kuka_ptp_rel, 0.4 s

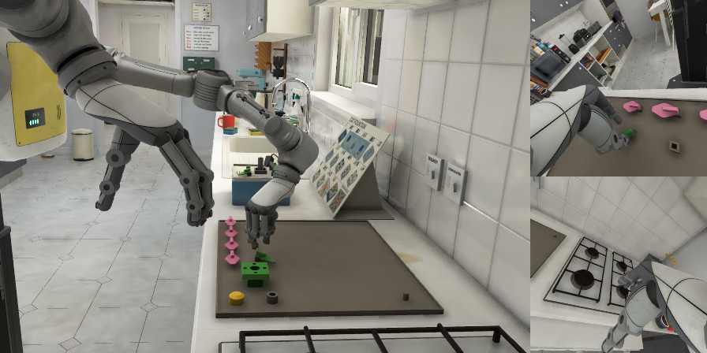R joints 66 109 -70 102 -88 48 -155, 547 -525 303, 0 0 -100, 98 -18 0, 104, tips 9 -10 133, 25 112 135, 6 113 135, -11 113 131. L joints 78 23 -80 64 123 -68 -81, 640 -32 60, 0 0 -100, 59 81 0, 11, tips 15 -31 134, 16 -70 135, 7 -47 80, -11 -44 71. Torso joints 851. Base. Camera 712 -1043 479, -6 97 -25, 100 7 3

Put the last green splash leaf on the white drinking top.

R: PTP_REL {A1 0.03, A2 -0.04, A3 0.03, A4 0.01, A5 -0.06, A6 0.07, A7 0.06}
L: PTP_REL {A1 -0.63, A2 -0.73, A3 0.14, A4 -1.29, A5 -0.40, A6 -0.14, A7 -0.77}
L: GRIP(5.7)
L: SET_thumb({thumb_x 0.6, thumb_y -4.7, thumb_z 0.0})
L: SET_index({index_x -0.4, index_y 4.3, index_z -0.3})
